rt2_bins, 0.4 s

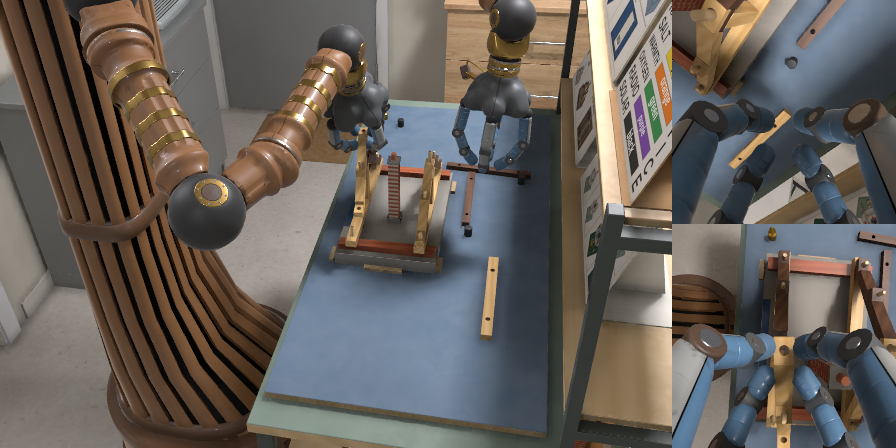R 467 -19 240, 1 45 -89, 77 -58 -28, 26, tips 0 -23 178, 22 1 179, 1 23 178, -23 -1 178. L 718 -29 215, -9 -14 -99, 7 99 -15, 31, tips 0 25 179, 25 0 179, 0 -25 178, -25 0 178. Base. Camera 759 -1334 1052, -21 76 -61, 97 22 -5

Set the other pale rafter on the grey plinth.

0 127 128 115 119 134 116 241 128 128 128 128 128 128 127 128 128 128 129 127 117 121 58 153 112 49 228 128 124 127 122 128 126 128 133 125 134 128 125 128 128 128
